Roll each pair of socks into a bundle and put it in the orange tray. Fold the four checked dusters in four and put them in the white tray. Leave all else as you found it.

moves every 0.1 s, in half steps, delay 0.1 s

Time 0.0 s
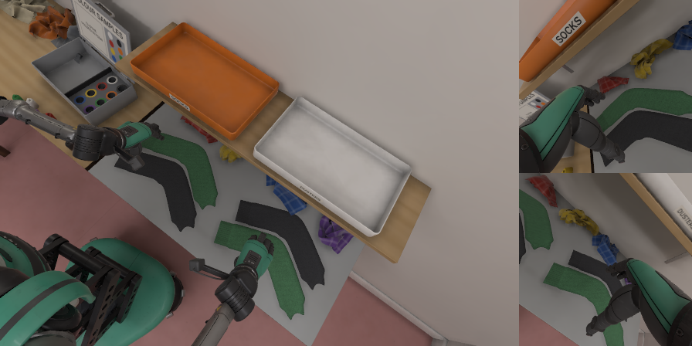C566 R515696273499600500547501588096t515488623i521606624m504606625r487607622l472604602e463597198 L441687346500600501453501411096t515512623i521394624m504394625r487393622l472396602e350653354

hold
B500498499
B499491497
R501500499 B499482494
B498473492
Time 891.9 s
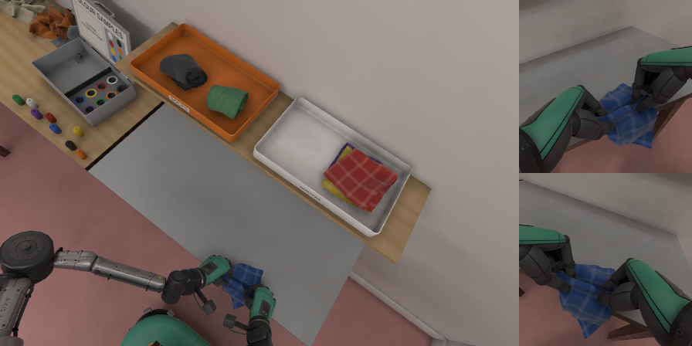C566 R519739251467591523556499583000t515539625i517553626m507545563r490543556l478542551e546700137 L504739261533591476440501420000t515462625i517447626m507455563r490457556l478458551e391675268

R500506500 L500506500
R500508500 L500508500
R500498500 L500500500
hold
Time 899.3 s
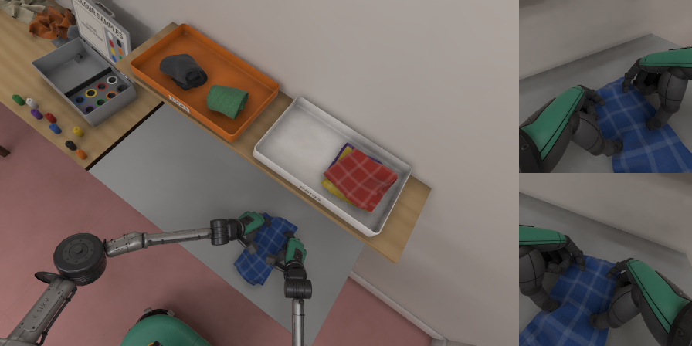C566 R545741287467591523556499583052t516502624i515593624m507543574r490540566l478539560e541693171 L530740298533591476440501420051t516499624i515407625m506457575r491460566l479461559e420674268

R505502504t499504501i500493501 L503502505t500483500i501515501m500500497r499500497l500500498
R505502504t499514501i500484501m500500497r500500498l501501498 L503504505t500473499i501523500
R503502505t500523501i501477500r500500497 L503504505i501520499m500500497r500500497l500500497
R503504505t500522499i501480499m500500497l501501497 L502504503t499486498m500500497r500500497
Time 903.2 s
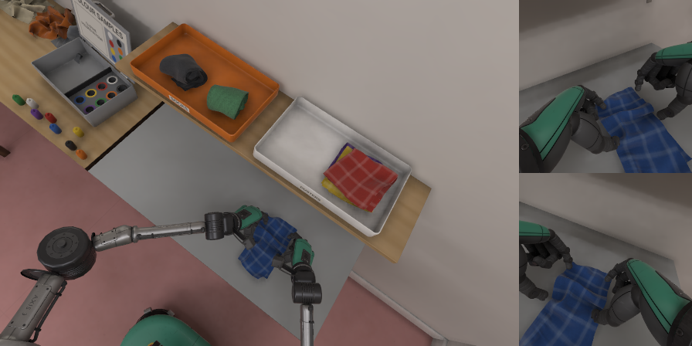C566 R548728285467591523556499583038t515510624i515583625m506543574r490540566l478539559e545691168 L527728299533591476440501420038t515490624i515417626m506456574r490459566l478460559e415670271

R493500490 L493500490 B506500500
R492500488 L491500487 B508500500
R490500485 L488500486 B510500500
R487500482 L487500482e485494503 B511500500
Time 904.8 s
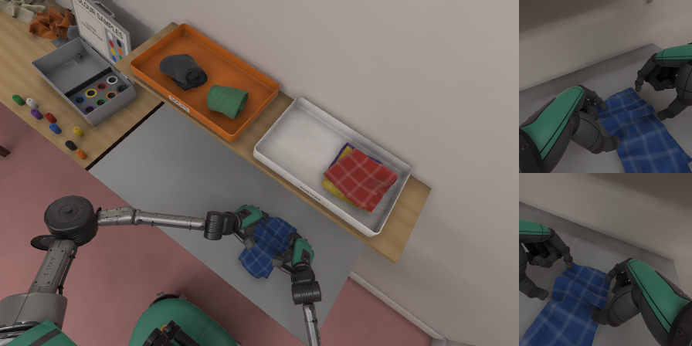C566 R548729285467591524556499583038t515510624i515583625m506543574r490540566l478539559e561695169 L527728299533591476440501420038t515490624i515417626m506456574r490459566l478460559e412670289

R485498479 L485500479e486494500 B512500500
R486498480 L486498480 B511500500
R489500484 L489496484 B510500500
R489502488 L491500487 B509500500
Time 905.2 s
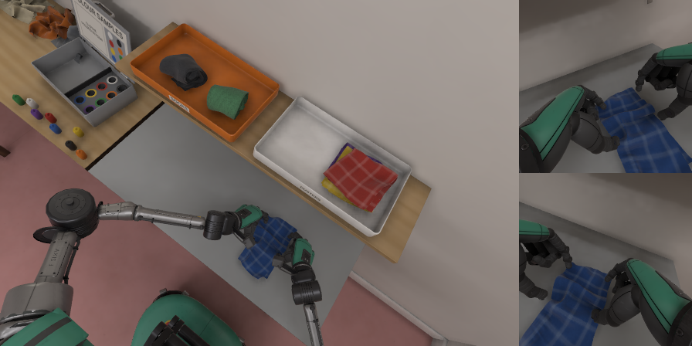C566 R548728285467591524556499583038t515510624i515583625m506543574r490540566l478539559e564696169 L527728300533591476440501420038t515490624i515417626m506456574r490459566l478460559e412670293

R492500488 L492500488 B507500500
R494498492 L494500492 B505500500
L495498493
R498498497
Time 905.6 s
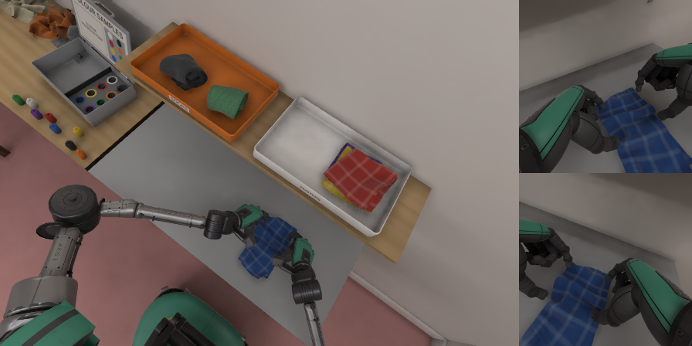C566 R548729285467591523556499583038t515510624i515583625m506543574r490540566l478539559e566697170 L527728300533591476440501420038t515490624i515417626m506456574r490459566l478460559e412670295

hold
hold
hold
R499500496499492498500t500499500i500501500 L504500502501508502500t500501500i500499500
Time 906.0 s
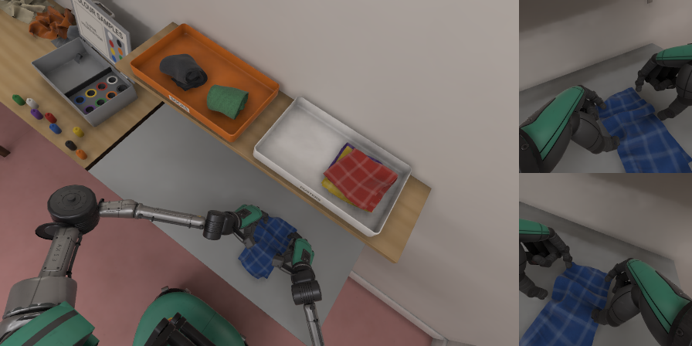C566 R548729285467591523556499583038t515510624i515583625m506543574r490540566l478539559e566697170 L527728300533591476440501420038t515490624i515417626m506456574r490459566l478460559e412670295

R498498490499482496500 L507500507504516502500
R494496485499474496500 L510500510504522502500
R494496480498468494500 L512502511504526502500
R494496480498466494500 L514502513505528504500
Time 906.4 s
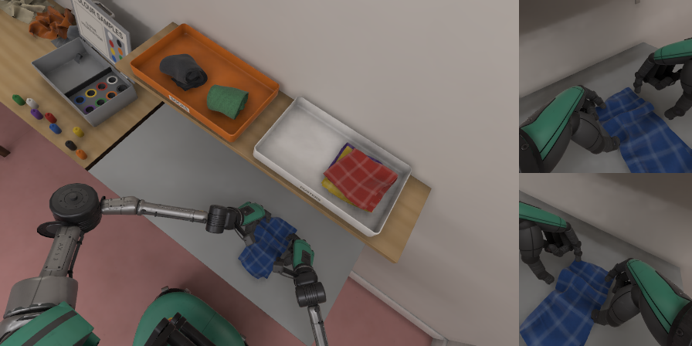C566 R547728282467593518543498590040t515509624i515584625m506543574r490540566l478539559e568695168 L529728301528592474430501429039t515491624i515416626m506456574r490459566l478460559e413669296

R494498480498466494500 L514500513505530504500
R492498481497466492500 L515500511505530504500
R490498482497466492500 L515500511505530504500
R485500486498468494500 L515502507507528503500
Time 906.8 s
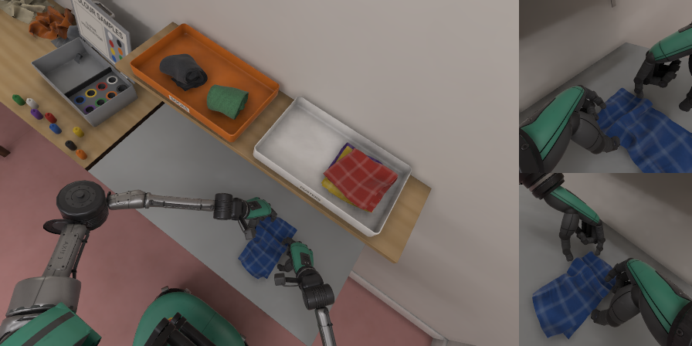C566 R546728278469595508518498598040t515509624i515584625m506543574r490540566l478539559e571691167 L532728304519594472416502446039t515491624i515416626m506456574r490459566l478460559e418666297

R480502489500468493500 L515504504508526502500
R475504493502466492500 L517506503508526502500e527498501
R472504495503466491500 L517506503508526502500
R472504495502468489500 L517506503508526502500
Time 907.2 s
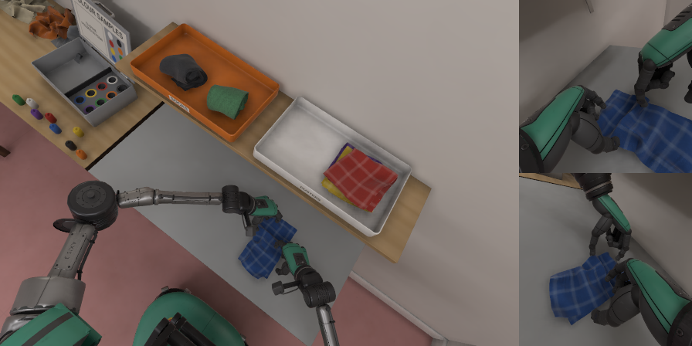C566 R541729275474596501493497600040t515509624i515584625m506543574r490540566l478539559e572690168 L535730305512596475407502464039t515491624i515416626m506456574r490459566l478460559e424666297

R471504493500468490500 L517506500508526502500
R471504493502466492500 L516508499508526502500
R472504495502466492500 L517506500508526502500
R472506495502468492500 L517506500508524502500
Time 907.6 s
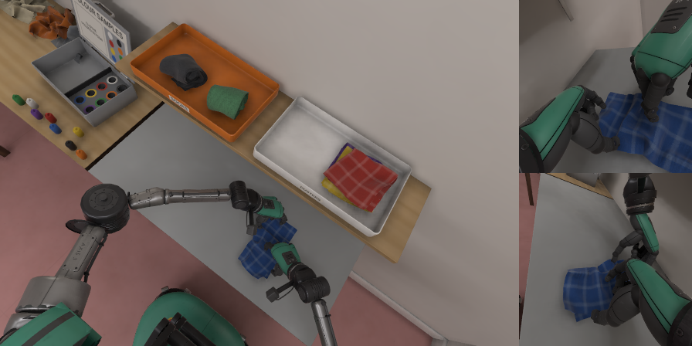C566 R536730274480598497471497596040t515509624i515584625m506543574r490540566l478539559e572689171 L538731305507597478402503481039t515491624i515416626m506456574r490459566l478460559e430668296

R473508497502468492500 L519508499508524502500
R473512499503466491500 L518510497508526502500
R474514501504466492500 L518512497510528500500
R474518501504468492500 L518512497510528500500
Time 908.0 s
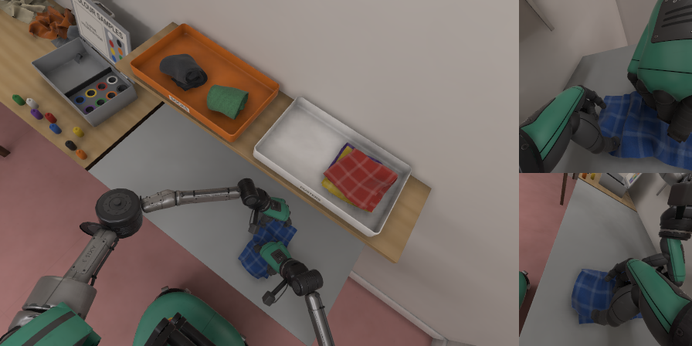C566 R530732274489599495445498583040t515509624i515584625m506543574r490540566l478539559e570690176 L542733305501599484400502503039t515491624i515416626m506456574r490459566l478460559e438670294

R475518503504468492500 L517510496509528499500
R478516503504472495500 L514508495507524500500
R484512501504480495500 L510508498507518500500
R491506501502490496500 L506504498
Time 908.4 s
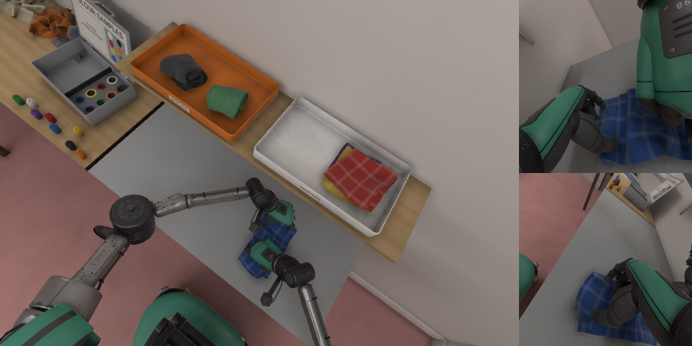C566 R525736274495600496428499569040t515509624i515584625m506543574r490540566l478539559e568691181 L546736305499600490402501522039t515491624i515416626m506456574r490459566l478460559e445672291

R497500499500496500500
L500498500500500500500
R500500500
hold
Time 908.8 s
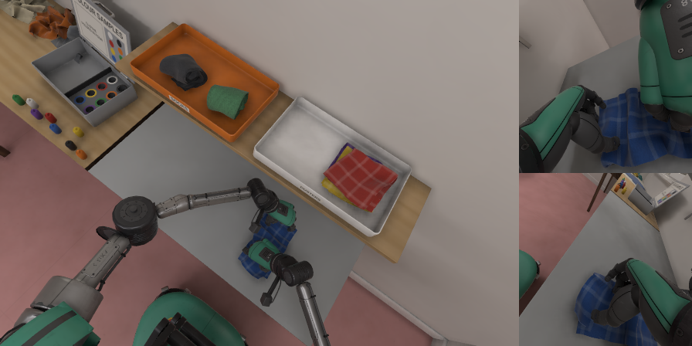C566 R524736274496600496426499567040t515509624i515584625m506543574r490540566l478539559e568691182 L546736305499600491403501524039t515491624i515416626m506456574r490459566l478460559e447673290

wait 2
R499502498 L500502500
R500506500 L500506500
R500508500 L500510500
R500510500 L500510500
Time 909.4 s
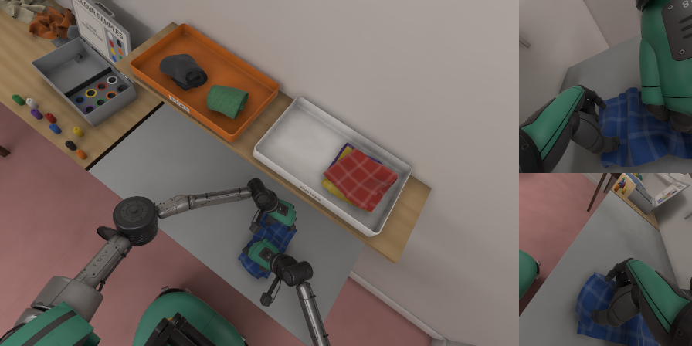C566 R524737274496600496426499567040t515509624i515584625m506543574r490540566l478539559e567691182 L546737305499600491403501524039t515491624i515416626m506456574r490459566l478460559e447673290

R500510500e502496499 L500510500
R500510500 L499510498
R500508500 L499510498
R499510498 L499510498
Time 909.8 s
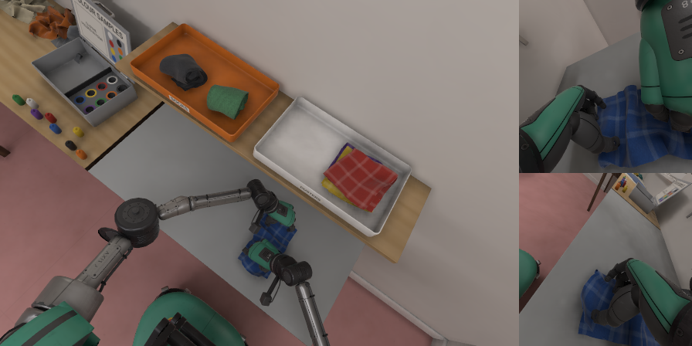C566 R525739275496600496426499567040t515509624i515584625m506543574r490540566l478539559e567691182 L546739305499600491403501524039t515491624i515416626m506456574r490459566l478460559e448674289

R500498500 L500500500
hold
L500500500
hold
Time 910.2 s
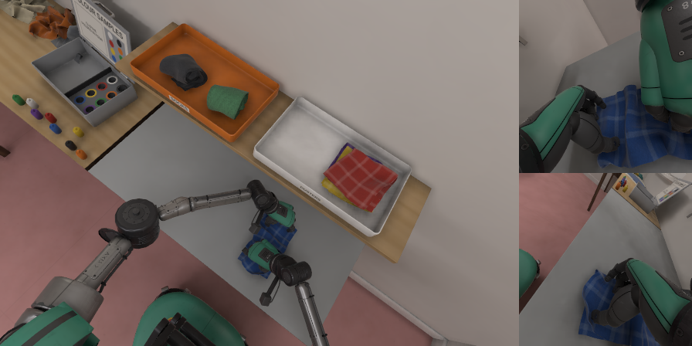C566 R524740274496600496426499567040t515509624i515584625m506543574r490540566l478539559e567691182 L546739305499600492403501524040t515491624i515416626m506456574r490459566l478460559e448674289

Lt500499500
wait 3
R499502498 L500502500
R499504498
R500506500
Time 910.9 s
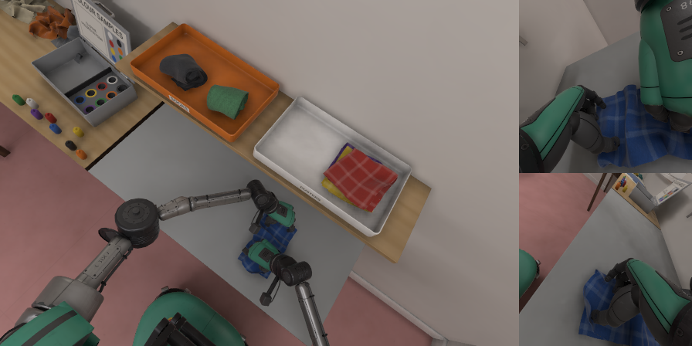C566 R524740274496600496426499567040t515509624i515584625m506543574r490540566l478539559e567691182 L546739305499600491403501524039t515491624i515416626m506456574r490459566l478460559e448674289

R500506500 L500504500
hold
Rt500501500
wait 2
Rt501501500
R498504497 L502502503
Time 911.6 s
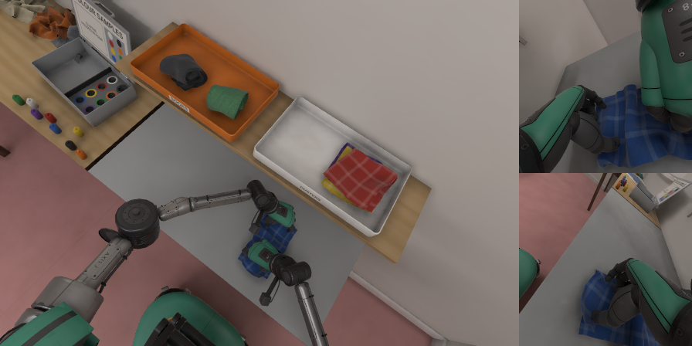C566 R524740274496600496426499567040t515509624i515584625m506543574r490540566l478539559e567691182 L546739305499600492403501524040t515491624i515416626m506456574r490459566l478460559e448674289

R497504495 L505502507
R495504493 L506504508
R495506493 L506504508t498499501
R495506493 L503502508
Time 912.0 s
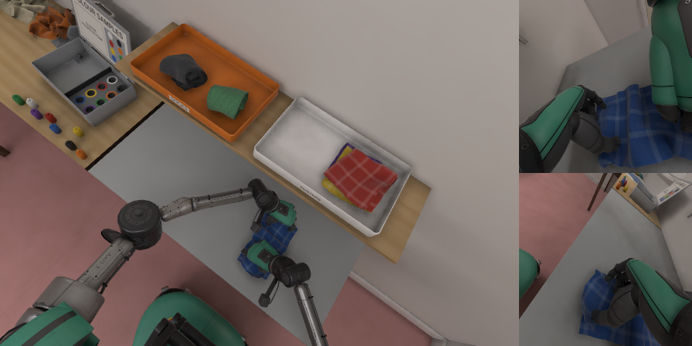C566 R524740274496600496426499567040t515509624i515584625m506543574r490540566l478539559e567692181 L547739306498600491403501524040t516491624i515416626m506456574r490459566l478460559e449674288

R497504492 L506502508
R497504492 L505504511t499495500i501504500
R497506492 L506504508t500486498i501513499m500500497r500500498l501500498
R494506492t502501501 L506504508t501476496i502523496r500500497
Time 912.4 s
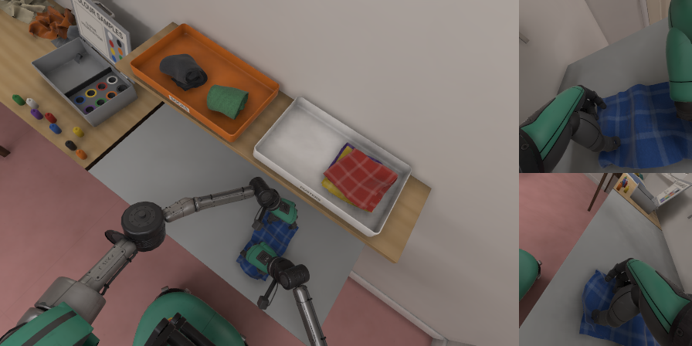C566 R523740272496600496426499567040t514509624i515584625m506543574r490540566l478539559e567692180 L548739308498600492403500524037t516490625i515418626m506456574r490459566l478460559e452674287

R494506492500500500500 L506502508t501475495i502522495m500500497l501500497
Lt500486498i501512498m500500497r500500497
L501502502t499497500i499502501m500500497r500500497l500500498
Lt499502502i499498502m500500497l500500498
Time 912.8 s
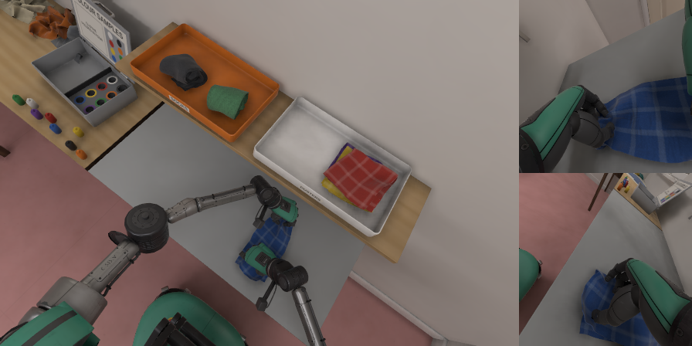C566 R522740272496600497426500567039t514510625i515584625m506543574r490540566l478539559e568692179 L549740309499600491403501524002t516466621i517441622m507456570r491459562l479460556e454674286

L500502500t499503502i499498502m500500497r499500497l500500498
R501504497 Li499498501m500500497l500499498
Rt503500500 Lm500499499r500499499
R499506498 Lm500500501r500499501l500499500
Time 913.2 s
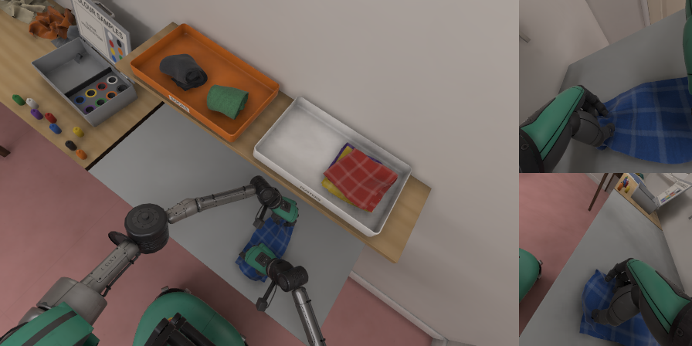C566 R522740271496600496426500567039t515510625i515584625m506543574r490540566l478539559e568692179 L549740309499600491403501524005t516467623i516438624m507456566r490460559l478460554e454674286

Lm500500503r500499502l500500502
Lt499503501i500500501m500500503r500500503
Lt499504501i500499501l501501502
Rt502500499 Lt499508502i500495501m500500502r500500502l501501502
Lt499517502i499486501m500500502r500500502l501501503
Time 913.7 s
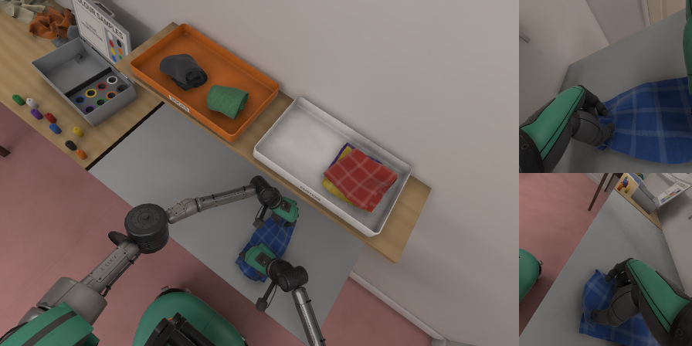C566 R522740271496600497426500567039t515510625i515584625m506543574r490540566l478539559e568692179 L549740309499600492403501524005t516467623i515437625m507456569r490459561l478460555e454674286

Lt499524501i499480500m500500502r500501503l500501503
Rt501500500 Lt499523500i500483499m499500502r500501503l500500502
Lt499519499i500490499m499500504
Lt500514499m500500503l500500501
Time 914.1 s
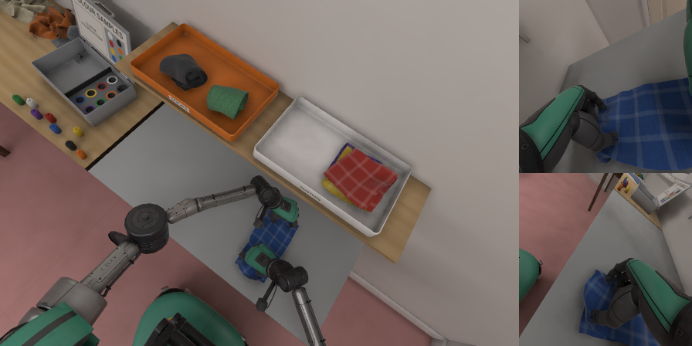C566 R522740271496600497426499567039t516509624i515584625m506543574r490540566l478539559e568692179 L549739309499600492403501524034t515486624i515418626m506456571r490460565l479461559e454674286

Rt500500501 Lt500510499
Lt500506500
Lt499502500
Rt499500500 Lt500495501i501505500
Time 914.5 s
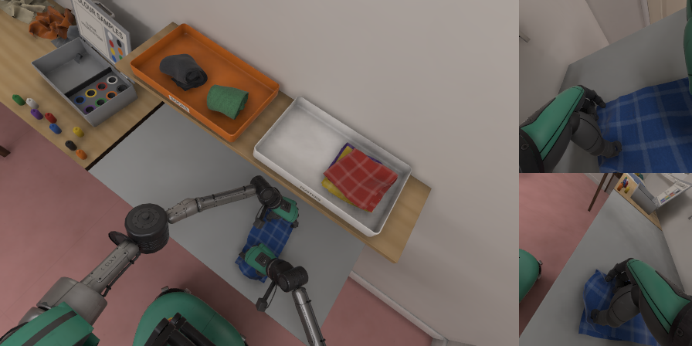C566 R522740271496600497426499567039t516509624i515584625m506543574r490540566l478539559e568692179 L549740309499600492403501524049t515499623i515414625m506456574r490460566l478461560e454674286

Lt500486501i501513500m500500497r500499498l501500498
L500506500t500496500i500499500m499500500r500500501l501500500
Lt500495500i500503500m500500501r500500501
Rt499500500 Lt500490500i500507499m500500499r500500499l500500499
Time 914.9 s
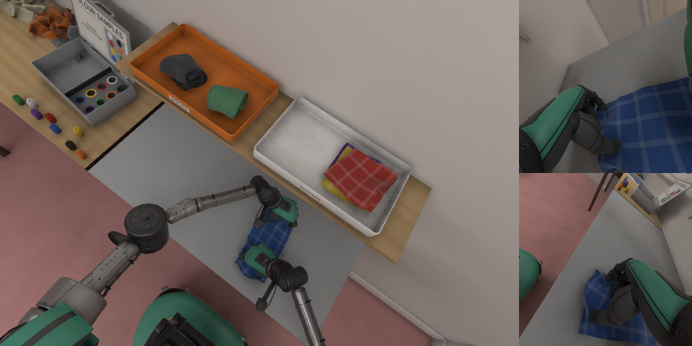C566 R522740271496600496426500567040t515509624i515584625m506543574r490540566l478539559e568692179 L549739309498600492403500524040t515494624i515421625m506456572r490460565l479461559e454674286

Lt500489500i500512499m500500497r500500497l500500497
Lt500491501i500506500
Lt500494500i500502500m500500497r500500497l501500497
Rt500499500 Lm500500497r500500497l500499498
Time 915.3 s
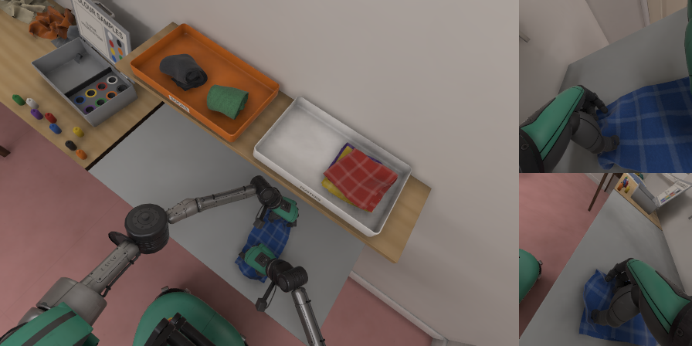C566 R522740271496600496426500567040t515509624i515584625m506543574r490540566l478539559e568692179 L549739309498600492403500524031t515488624i515429625m506456571r490460563l479461557e454674286

Lt500496500r500499498
Lm501500500
Rt501500500 Lm500500502r499499501l500500501
Lr499500502l500500502
Lt500498500m500500502
Lr500500502
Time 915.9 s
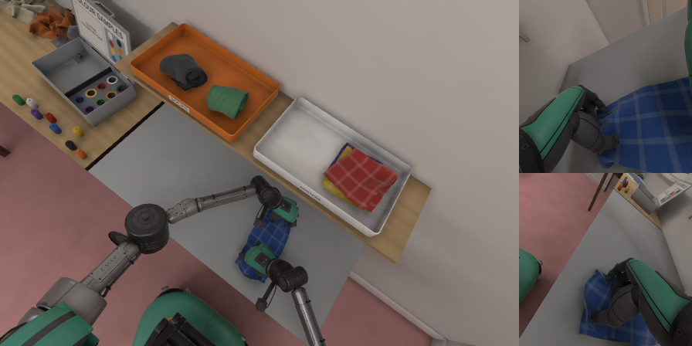C566 R522740271496600497426500567040t516509624i515584625m506543574r490540566l478539559e568692179 L549739309498600492403500524029t515487624i515429625m506456570r490459562l478460556e454674286

Ri500499500 Lm500500502l501501501
Rt502500500 Li500499501
R502502499t501500500
R504490499500502500500t500501500i500499500 L497498499t500499500i500497501m500500501r500500501l500500501
R507478500499506503500t500501501 L494486499497496499500t500501500i500493500m500500502r500500502
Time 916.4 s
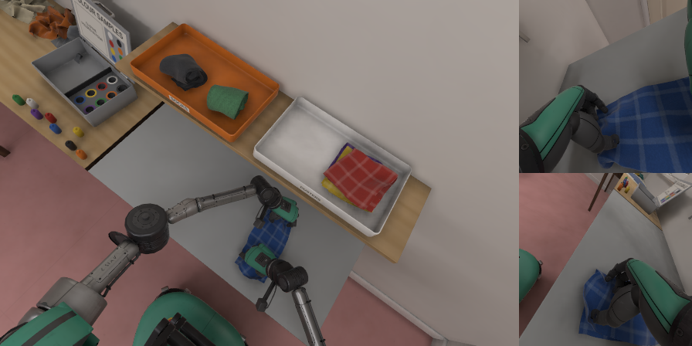C566 R522740271496600496426500567039t516509624i515584625m506543574r490540566l478539559e568692179 L549739309498600492403500524030t515487624i515427626m506456572r490459564l479461558e454674286

R514472500499516506500t499501500 L490480500494488499500t500503500i500490500l500500502
R520474498497526507500 L483480500493478497500
R525480497496532508500 L479486498492474498500
R529486499495532506500 L479490498490474500500
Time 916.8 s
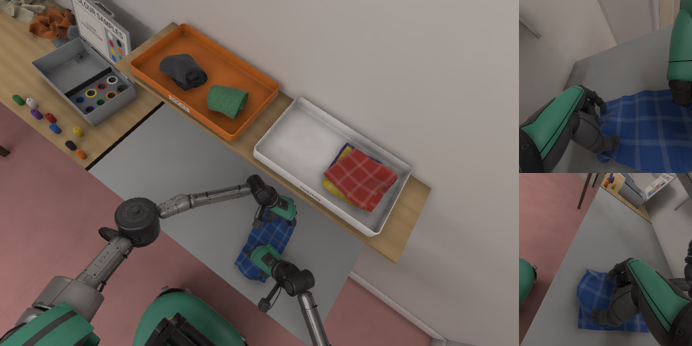C566 R525734271492600496436498577038t515510624i515583625m506543574r490540566l478539559e570691176 L546736308500599488401502513037t515489624i515418626m506456574r490459566l479461560e448673290

R528488502497532507500 L479492498490474500500
R527492503497532509500 L479494498492474498500r500501500
R523494506497532509500 L478496496492474498500
R520496508498532508500 L477498494492474498500e459488511
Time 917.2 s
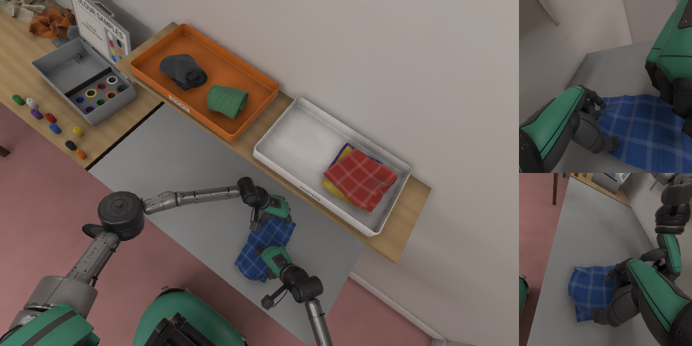C566 R531732271484599496457497590038t515510624i515583625m506543574r490540566l478539559e571690172 L542734308504598482400503493038t515490624i515417626m506456574r490460566l479461560e438672293

R520498508498532508500 L477498494492472498500
R520500508497532509500 L477496494491472497500
R520500508498532511500 L478498493491474497500
R520500511500534510500 L478500493491474497500
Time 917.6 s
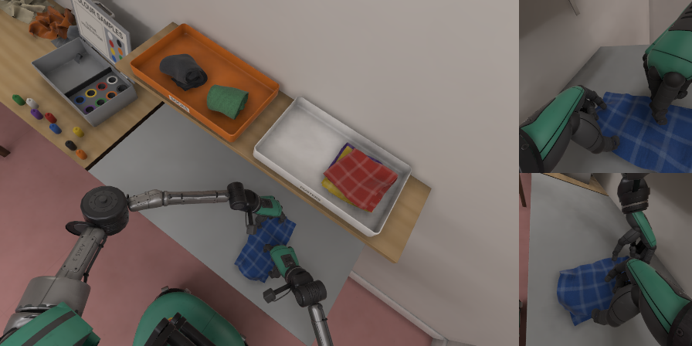C566 R535732273477597498480497598038t515510624i515583625m506543574r490540566l478539559e571691169 L537734306511597477404504472038t515490624i515417626m506456574r490460566l479461560e429670295

R520500511498534508500 L477498494491474497500
R518500509498532508500 L475498493492472498500
R517500510500532510500 L477500492492472498500
R515502511500532510500 L482500491492474498500
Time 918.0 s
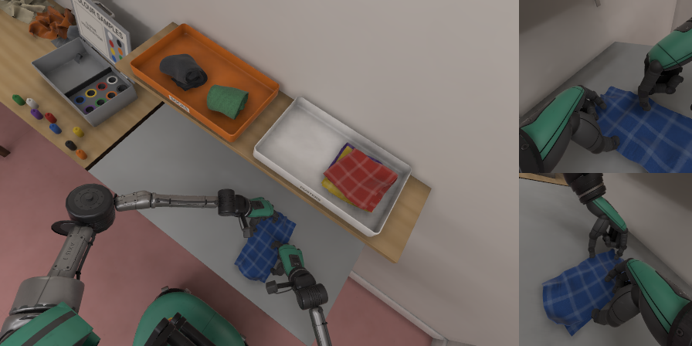C566 R539732276470595504506497600038t515510624i515583625m506543574r490540566l478539559e570692167 L532733305518595473412503453038t515490624i515417626m506456574r490460566l479461560e421669296

R509502516500532507500 L485502489493474497500e477500499
R504504519502532506500 L487504485493474497500
R502506520502532506500e487514506 L487504485495474496500
R502508520502534506500 L489504484495474496500
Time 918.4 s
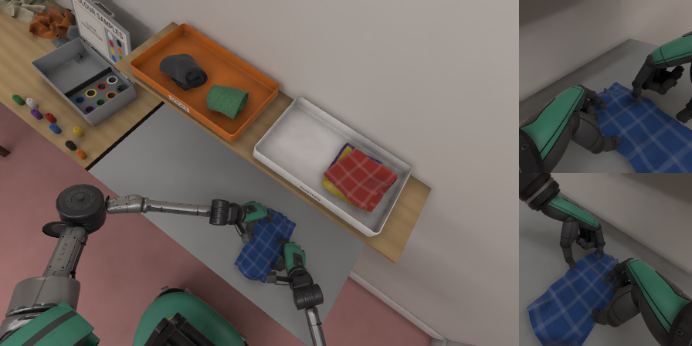C566 R541733280466593513530498595038t515510624i515583625m506543574r490540566l478539559e568695167 L529734302525593473422502437038t515490624i515417626m506456574r490460566l479461560e416670296

R500508522503534508500 L489504484495472496500
R500508522503532508500 L490504482495474496500
R501504519503528505500 L491502484496478498500
R502504513502522503500 L492502488496482498500
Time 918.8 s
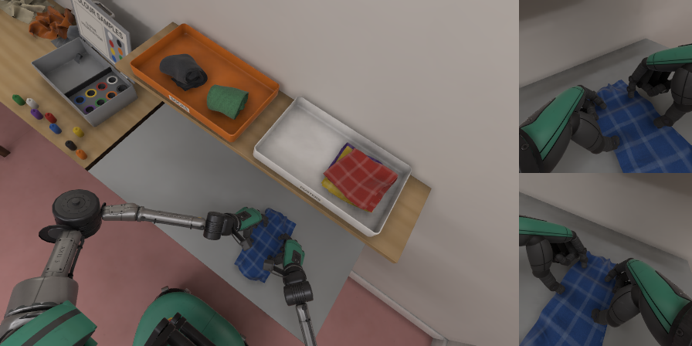C566 R542734285465591523552499585038t515510624i515583625m506543574r490540566l478539559e564699169 L527735298533591475436502423038t515490624i515417626m506456574r490460566l479461560e412674294

R500502507501512502500 L495502493
R499502503500504500500
L500500500500500500500
hold
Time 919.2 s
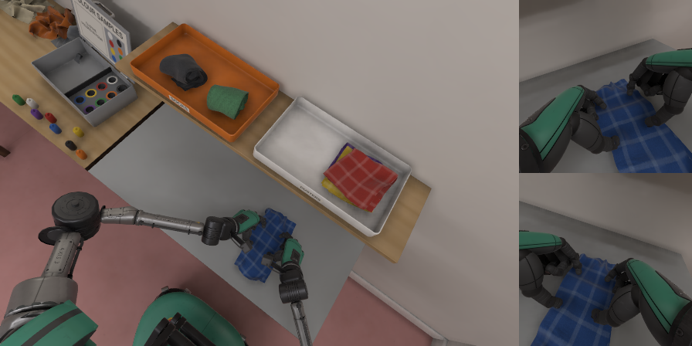C566 R542735287466590526559499581038t515510624i515583625m506543574r490540566l478539559e561701171 L527735298535590476441502419038t515490624i515417626m506456574r490460566l479461560e411676293

R499500498
R498502497 L501502497
R498508497497500499500 L501506494498500501500
R498510497 L501508494
R499510496 L502506496
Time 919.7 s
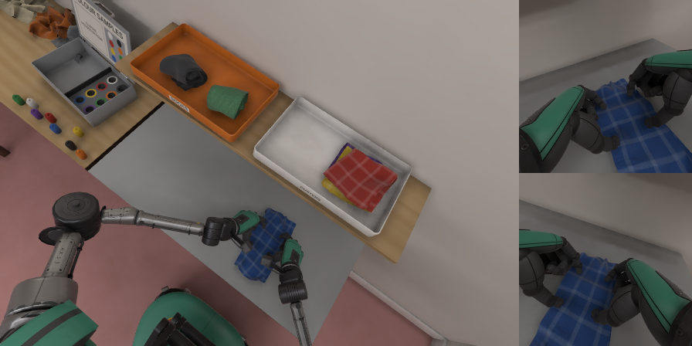C566 R542736286466591525559499581038t515510624i515583625m506543574r490540566l478539559e561702170 L527736297535590476441501419038t515490624i515417626m506456574r490460566l479461560e411676293

R498510494 L502506496
R498508494 L501508494
R498510497 L501510494
R499510498 L502510499
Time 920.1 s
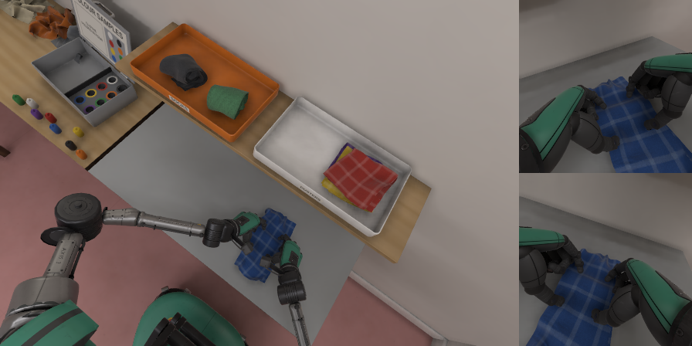C566 R541738285466591525559500581038t515510624i515583625m506543574r490540566l478539559e561702169 L527738296535590475441501419038t515490624i515417626m506456574r490460566l479461560e412677292

R500510500 L500510500
R500510500 L500508500
R500508500 L500508500
R500508500 L500508500
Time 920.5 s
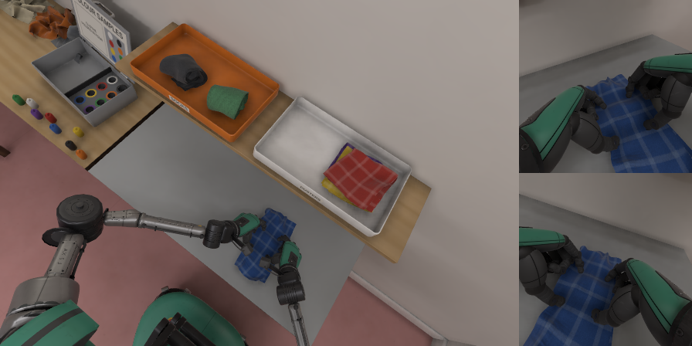C566 R541740285466591525559499581038t515510624i515583625m506543574r490540566l478539559e560703169 L527740296535590475441501419038t515490624i515417626m506456574r490460566l479461560e412678292

R500500500 L500498500t499500500
hold
hold
hold
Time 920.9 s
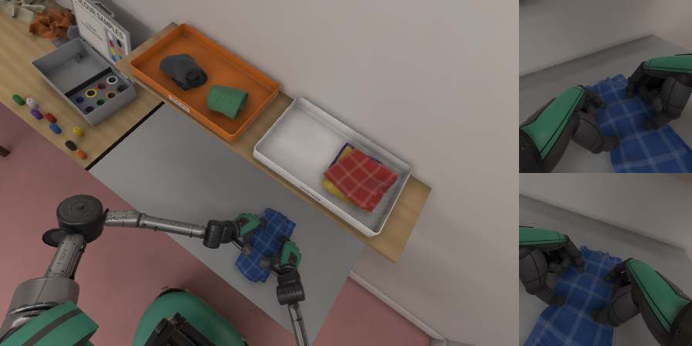C566 R541740285466591525559500581038t515510624i515583625m506543574r490540566l478539559e560703169 L527740296535590475441501419038t515490624i515417626m506456574r490460566l479461560e412679292

hold
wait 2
R500502500 L500502500
R500506500 L499506498t499500500
R499508498 L499508498
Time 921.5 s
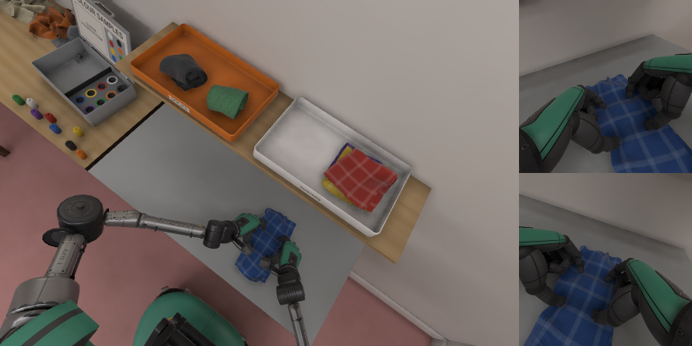C566 R541740285466591525559499581038t515510624i515583625m506543574r490540566l478539559e560703169 L527740296535590475441501419038t515490624i515417626m506456574r490460566l479461560e412679292

R499510498 L500508500
Rt499500501
L500508500501498502500
Rt498499501
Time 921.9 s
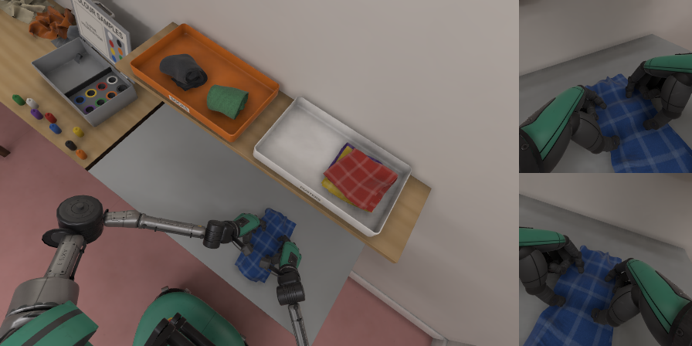C566 R541740285466591525559499581037t516511624i515584625m506543574r490540566l478539559e560703169 L527740296535590475441501419038t516490624i515417626m506456574r490460566l479461560e412679292

R498512501 Lt498500500
Ri499500500 L500508500500500500500i499499499
hold
hold
R500512500497502502500t498498499 L501510502498500501500t498501500
